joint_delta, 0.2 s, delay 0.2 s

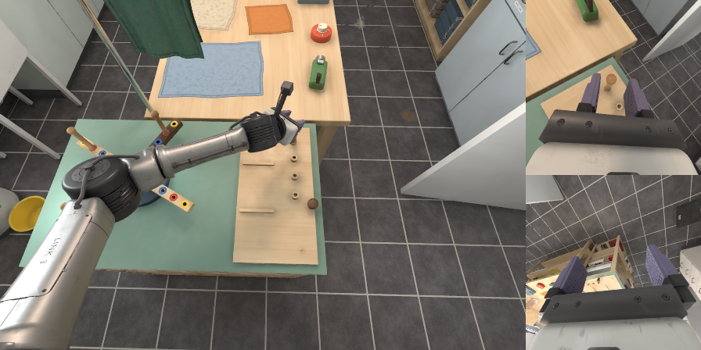R joints 125 24 61 122 -115 -84 129, 38 -607 479, 7 -12 -99, -97 20 -10, 94. L joints 63 15 -84 80 29 -38 -136, 644 -67 163, 63 -52 -57, -63 -77 0, 39. Torso joints 753. Base. Head 2 66. Camera 219 2 739, 41 1 -91, 3 -100 0

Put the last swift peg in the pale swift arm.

L488482494457492528496500 B500500500
